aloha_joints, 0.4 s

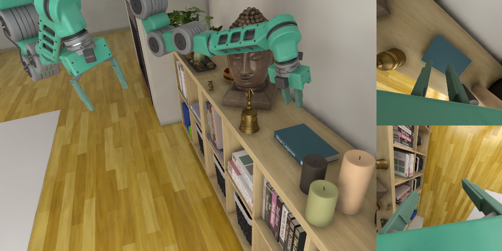R joints -25 10 93 22 120 159 -68, 474 28 942, 6 20 -98, 49 -86 -14, 104. L joints 27 23 66 16 124 123 39, 529 571 799, -1 25 -97, 93 37 8, 31. Torso joints 99. Camera 1209 99 1272, -82 16 -55, 26 96 -11
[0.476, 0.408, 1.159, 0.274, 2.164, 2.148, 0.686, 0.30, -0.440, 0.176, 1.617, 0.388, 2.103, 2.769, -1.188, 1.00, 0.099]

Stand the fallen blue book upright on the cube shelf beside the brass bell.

[0.472, 0.421, 0.999, 0.301, 2.334, 1.776, 0.337, 0.00, -0.440, 0.178, 1.615, 0.388, 2.103, 2.769, -1.188, 1.00, 0.099]
